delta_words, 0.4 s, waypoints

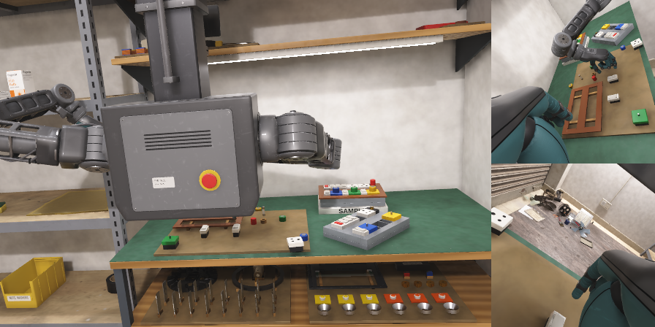R -71 443 1319, 1 100 -1, -13 0 -99, 37, tips 15 11 124, 15 83 126, 6 43 74, -10 40 66. L -489 209 1311, -1 100 1, -92 0 -40, 96, tips 15 12 123, 21 -106 124, 4 -106 125, -13 -107 122. Base. Camera 538, -2 21 98, 100 8 0

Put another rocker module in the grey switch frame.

R left 5 down 54 near 2 ccw 2 open 1t500500500i500500500m500500500r500500500 L right 0 tipaway 0 B500500500
